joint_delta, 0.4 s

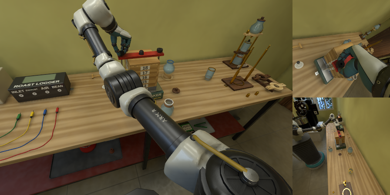R joints 82 7 42 -35 -104 61, 653 -404 296, 0 0 -100, 16 -99 0, 21, tips 6 27 123, 24 61 124, 7 65 125, -10 43 56, -22 42 51. Torso joints 279. Base. Head -42 40. Camera 102 -59 601, 51 -51 -69, -67 -74 6

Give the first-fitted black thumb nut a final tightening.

R514499470488489542484t519536484i498488495m498479491r500500500l500500500 B500500500
